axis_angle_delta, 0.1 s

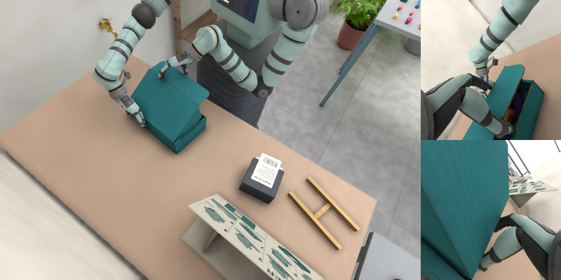R 554 -57 851, 7 0 -100, -5 100 0, 78, tips 12 -6 105, 18 85 105, 4 85 106. L 366 -34 972, 21 -10 -97, -89 40 -23, 79, tips 14 6 102, 18 -81 106, 4 -90 105. Base. Camera 785 511 1645, -41 -32 -86, -69 72 6

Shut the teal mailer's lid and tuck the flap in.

right position: 0.0 0.0 0.0; rotation: -0.02 -0.47 0.88 0.1; gripper: 7.9; thumb: 0.0 0.0 0.0; index: 0.0 0.1 0.0
left position: 0.4 0.2 -0.5; rotation: -0.25 -0.97 0.00 2.1; gripper: 7.8; thumb: -0.1 -0.1 0.0; index: 0.1 0.2 0.0; middle: 0.0 0.0 0.0
base: 0.0 0.0 0.0
